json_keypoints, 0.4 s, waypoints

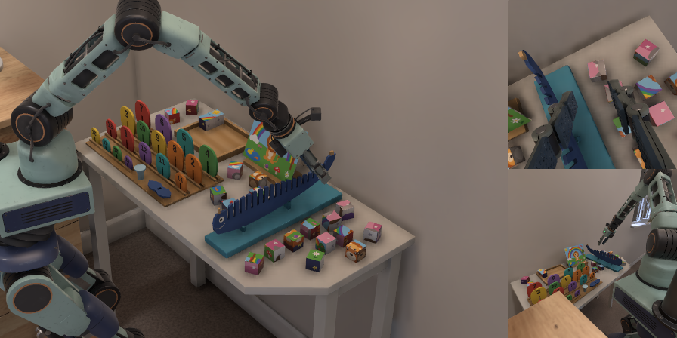R 638 -211 167, 56 2 -83, 2 -100 -1, 44. Base. Camera -292 -1671 1312, 38 74 -55, 89 -45 1
{"arm": {"points": [570.3, -213.0, 265.8, 637.5, -178.8, 167.1, 638.5, -242.8, 166.3]}, "base": [0.0, 0.0, 0.000]}

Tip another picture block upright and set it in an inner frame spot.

{"arm": {"points": [569.1, -241.6, 176.5, 640.7, -208.8, 80.4, 640.7, -272.9, 79.9]}}
